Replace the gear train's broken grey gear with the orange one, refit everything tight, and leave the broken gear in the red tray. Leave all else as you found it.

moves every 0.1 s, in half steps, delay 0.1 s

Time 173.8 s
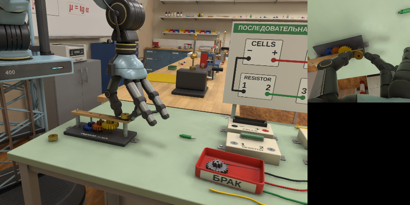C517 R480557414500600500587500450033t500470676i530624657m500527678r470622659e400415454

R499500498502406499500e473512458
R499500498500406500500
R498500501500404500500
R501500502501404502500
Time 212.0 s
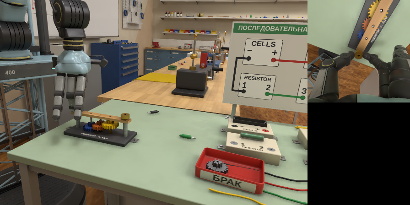C517 R439557428500600500496500400022t500476675i530607671m500521678r470604673e388397479

R500500500498598501500
R500500500498600501500
R500500500500600500500
R500500500500600500500
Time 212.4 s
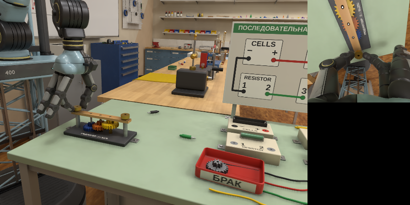C517 R439557428500600500430500429022t500476675i530607671m500521678r470604673e393398484

R500500500498600501500
R501500502498600501500
R501500502498600501500
R500500500498602501500
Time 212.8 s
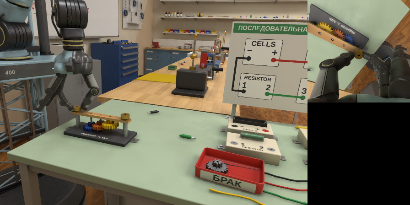C517 R439557428500600500400500496022t500476675i530607671m500521678r470604673e398399490

R502500499500602503500
R500500500500600500500
R502500499500580500500
R500500500498542501500
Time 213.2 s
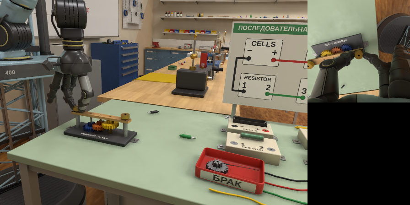C517 R438557428501600500424500565022t500476675i530607671m500521678r470604673e405402497

hold
R502500499500500500500
hold
hold
